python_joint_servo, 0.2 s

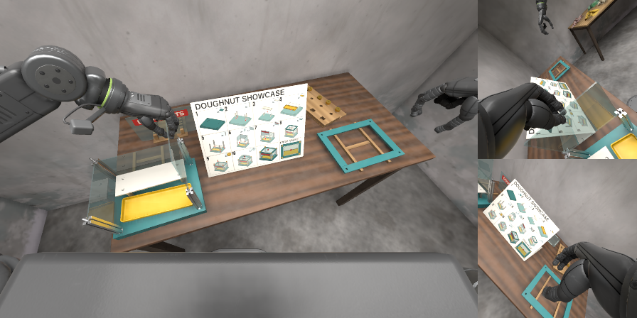R joints 100 101 -81 117 103 -71 -8, 394 -410 386, 0 1 -100, 91 42 0, 40, tips 13 13 105, 20 66 105, 6 65 105, -9 34 56, -18 33 50. L joints 68 72 -59 128 104 -63 -20, 398 172 333, 2 -6 -100, -30 95 -6, 0, tips 13 -35 105, 20 -46 106, 5 -46 106, -8 -34 48, -18 -34 44. Torso joints 793. Base. Head 0 58. Camera 121 -1 668, 52 0 -85, 0 -100 0
right.servo_j([1.739, 1.768, -1.408, 2.049, 1.790, -1.238, -0.139])
right.gripper.move(0.040)
right.move_thumb(0.013, 0.013, 0.105)
right.move_index(0.020, 0.066, 0.105)
right.move_middle(0.006, 0.065, 0.105)
right.move_ring(-0.009, 0.034, 0.056)
right.move_little(-0.018, 0.033, 0.050)
left.servo_j([1.190, 1.252, -1.031, 2.233, 1.812, -1.107, -0.341])
left.gripper.move(0.000)
left.move_thumb(0.013, -0.035, 0.105)
left.move_index(0.020, -0.046, 0.106)
left.move_middle(0.005, -0.046, 0.106)
left.move_ring(-0.008, -0.034, 0.048)
left.move_little(-0.018, -0.034, 0.044)
torso.move(0.793)
base.move(0.000, 0.000, 0.000)
head.move(0.000, 1.018)

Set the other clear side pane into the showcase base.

right.move_index(0.020, 0.065, 0.106)
right.move_middle(0.006, 0.064, 0.105)
right.move_little(-0.018, 0.033, 0.049)
left.servo_j([1.179, 1.250, -1.037, 2.236, 1.799, -1.096, -0.342])
left.move_thumb(0.015, -0.053, 0.097)
left.move_index(0.018, -0.037, 0.102)
left.move_middle(0.004, -0.037, 0.101)
left.move_ring(-0.008, -0.034, 0.049)
